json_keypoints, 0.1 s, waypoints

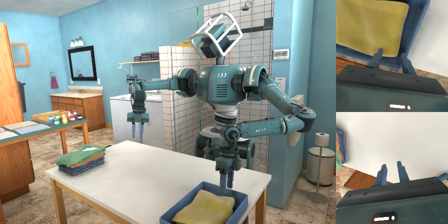R 447 -265 1029, 18 1 -98, -64 76 -11, 28. L 489 253 915, 14 0 -99, -99 0 -14, 50. Base. Camera 1231 593 1382, -76 -62 -20, -62 78 -5
{"right": {"points": [425.9, -265.4, 1146.7, 462.5, -283.0, 1031.2, 431.6, -246.1, 1025.9]}, "left": {"points": [471.4, 252.8, 1034.2, 454.4, 252.7, 910.4, 523.3, 252.6, 920.5]}, "base": [0.0, 0.0, 0.000]}

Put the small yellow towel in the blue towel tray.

{"right": {"points": [426.2, -265.2, 1146.6, 462.8, -282.9, 1031.2, 432.1, -245.8, 1025.9]}, "left": {"points": [471.8, 251.8, 1030.3, 454.4, 252.9, 906.5, 523.3, 252.4, 916.4]}, "base": [0.0, -0.4, 0.000]}
